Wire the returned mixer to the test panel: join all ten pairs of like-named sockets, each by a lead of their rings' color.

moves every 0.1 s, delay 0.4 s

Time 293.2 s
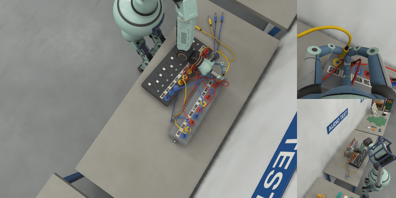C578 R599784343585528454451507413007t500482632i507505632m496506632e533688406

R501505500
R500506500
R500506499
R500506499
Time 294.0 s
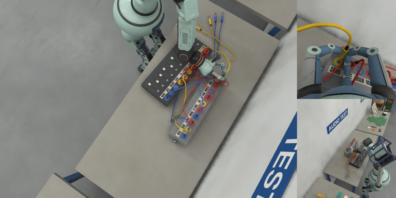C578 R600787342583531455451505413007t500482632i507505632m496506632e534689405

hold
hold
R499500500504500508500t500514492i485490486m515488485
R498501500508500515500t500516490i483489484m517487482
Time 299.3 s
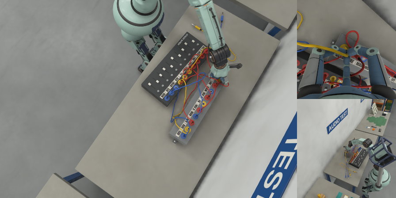C578 R598791343530594483448502415006t500490631i508505632m489507632e538685413

R501500500t500495500i503501497m500500497
R501499500t500488502i512507500m491505500
R499489502t500486503i513508501m489507501
R496479503t500491501m488507503
R494474503i504502500
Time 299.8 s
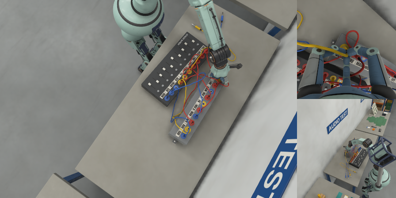C578 R598791343530594484448502415005t500489632i508505633m490506632e537685413

R494473503i501500500m499501500
R495475502t500500499m502499500
R496481502t500501500
R498490501
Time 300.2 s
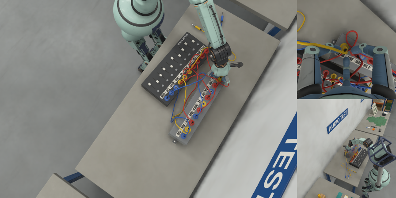C578 R597786344530594483448502415030t500476634i520512633m480511632e536683416

R500496500
hold
hold
R500487505
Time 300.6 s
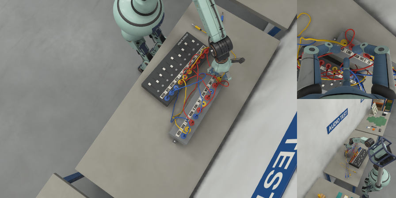C578 R595776345530594483448502415032t500476632i521512633m479512633e532678420

R499475512502501501500
R495478531504503502500
R492489548506505503500
R490499558506505504500
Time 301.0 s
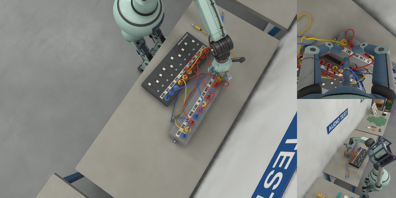C578 R595774345530594484448502415031t500477633i521512633m480512633e532678420

R489507559506504504500
R489511559506504504500
R489514560507504505500
R489515559506502505500
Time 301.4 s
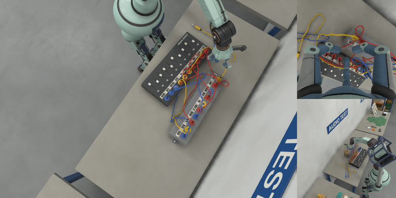C578 R592767361526596488443505418031t500477633i521512633m480511633e527672429

R489517558506501505500
R489521557506500507500
R490526555506499508500
R491532552507499509500
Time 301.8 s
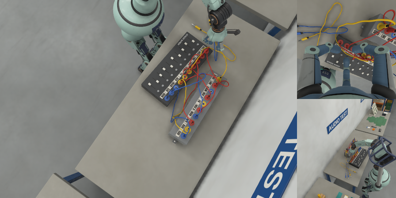C578 R587771387520598494438508422031t500477633i521512633m480511633e521667441

R491537548507498510500
R491542545507497512500
R491544541506497513500
R492543533505497511500
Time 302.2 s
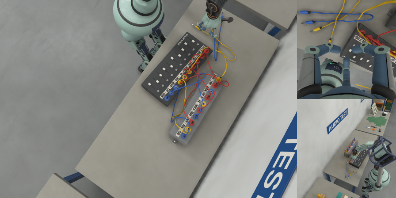C578 R581781412509600501437507422031t500477633i521512633m480511633e518665447

R492540525504498509500
R494533516503499506500
R497523508501499502500
R498513503
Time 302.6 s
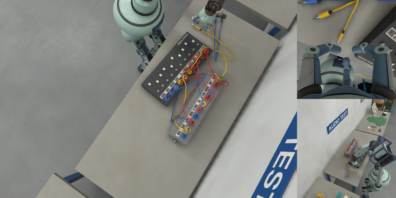C578 R577800431491599509440502420031t500477633i521512633m480511633e529669445

hold
hold
hold
R504507497500500504500
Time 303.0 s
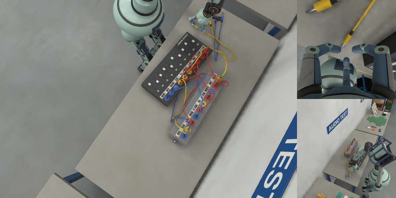C578 R574812437483598512441500419031t500477633i521512633m480511633e542675442

R507514494499500507500
R507520494499499507500
R504520497499499505500
R501517499500500503500
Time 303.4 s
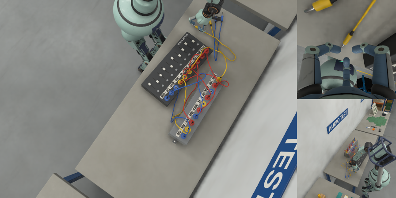C578 R574813437483598512441500419031t500477633i521512633m480511633e543676442

R500513500
R500507500
Ri500500501
hold
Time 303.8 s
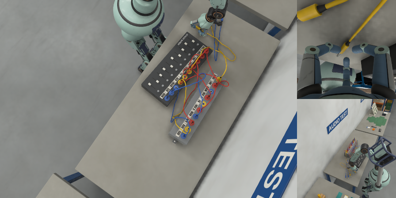C578 R576821435473596511442493419031t500477633i521512633m480511633e553683439

hold
R500502500t500505500i498498502m505497500
hold
R499503501t500505500i498498502m505497500
R499503501t500504500i498498502m505497500
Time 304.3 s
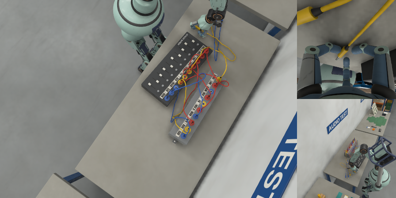C578 R576823435473596511442493419030t500477633i519511631m480511633e556685438

R499503501t500499500i498498502m505497500
Ri503500502m505497499
Rt500503498i499498499m504497496
R500503501t500510495i492494495m510493491
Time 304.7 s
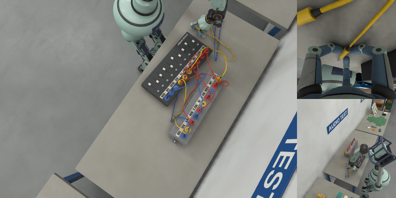C578 R576824435474596511442493419020t500481633i515510631m484509633e556686438

Rt500515491i485490489m516490485
Rt500515490i485489488m516488485
Rt500516491i488489490m511487489
hold
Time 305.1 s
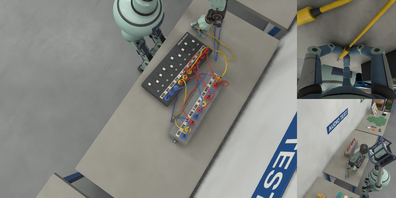C578 R576824435474596511442493419016t500481632i513508630m488508633e556686438

Rt500515492i489488490
Ri489488488m510486488
R499499500
R498486499t500515491i489487488m509485488
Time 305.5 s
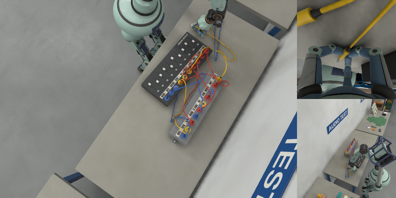C578 R576824435473596511442493419009t500484631i508508629m495508629e556686438

R496469497502501499500t500513492i491488490m507486491
R490453493507502495500t500510494i495490493m503488494
R483444489511502491500t500511493i494490492m503487493
R478442485515503485500t500514491i492489491m505486492
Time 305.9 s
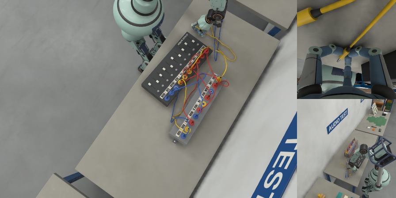C578 R576824435473596511442493419008t500484631i508508629m495508630e556686438

R477447484516504479500t500516490i491488489m507485490
R480453480514505474500t500517489i490487488m507485489
R485460476510505470500t500516490
R490469469504506469500
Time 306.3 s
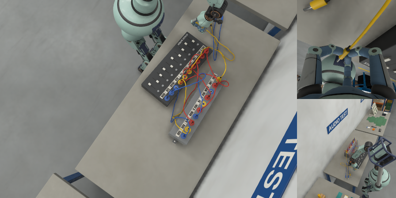C578 R573805432481596520440505420008t500483631i508507630m495507630e539674440

R494475462499507469500
R495479455494508469500m506484490
R495482450489508470500
R494485448484508472500
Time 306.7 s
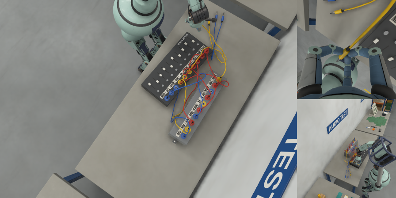C578 R565784424519590540445543429008t500484631i508507629m495507630e516665445

R493487445481508474500
R492490444477509477500i491487488m505484491
R491493443475509480500
R489498444472510483500
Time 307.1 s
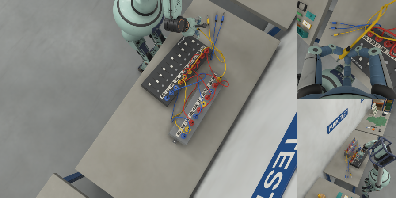C578 R565774405562572530462561431008t500483631i507507630m494507630e512664444

R488503444470510486500
R486513446471511491500m504483491
R485523450473512495500
R487536463479510498500
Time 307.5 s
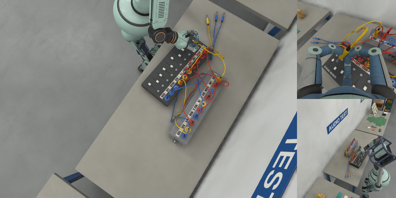C578 R562768380587550501473549417008t500483631i507507630m494507631e510667431

R491544478486507500500i492486488m503483492
R496541491493504500500
R500530498
R501516501t500515491i494486489m502485494
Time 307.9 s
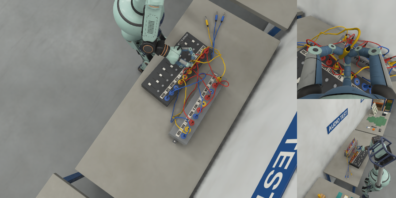C578 R556773355591529469464516408008t500483631i507507630m494507631e508676411

R501505502500500501500t500512493i497488492m499488496
R500501501
hold
R500500500t500513492
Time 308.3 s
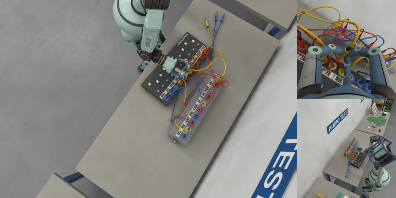C578 R554789349589523460458504409008t500483631i507507630m494507631e507690394

hold
hold
hold
hold
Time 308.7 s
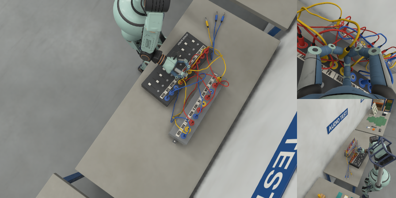C578 R554790349588524460458503409008t500483632i508507629m493506631e507691393

R498504499500502500500
R497508498500504500500
R499509499500506500500
R501508500500507499500
R504505500498507497500
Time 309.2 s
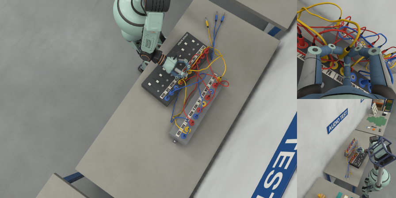C578 R554790349588524460458503409008t500483632i507507629m493506631e507691393

R507501499495506495500
R507500498494505494500
R507500498494503493500
R505500498
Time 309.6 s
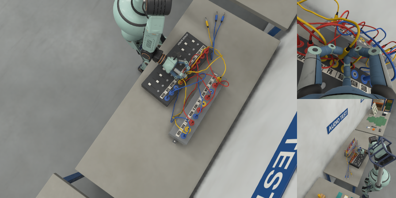C578 R553794349585523452450504414008t500483632i507507629m493506631e509693391

Rt500513494i492493493m511492490
R497500501502499502500
R493501503504497505500
R492502503505494506500t500513493i491492492
